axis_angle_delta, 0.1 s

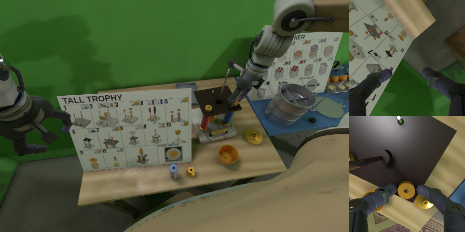R 320 -423 178, 6 6 -100, 17 -98 -5, 29, tips 0 -23 146, 0 23 147. L 395 139 270, 18 10 -98, -50 87 -1, 45, tips 0 31 146, 0 -30 146. Base. Camera 85 -37 624, 52 -28 -81, -48 -88 0

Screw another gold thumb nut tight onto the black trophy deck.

right position: 0.0 0.0 0.0; rotation: 0.35 -0.28 0.89 0.3; gripper: 2.9; thumb: 0.0 0.1 0.0; index: 0.0 0.0 0.0
left gripper: 4.5; index: 0.0 0.0 0.0
base: 0.0 0.0 0.0
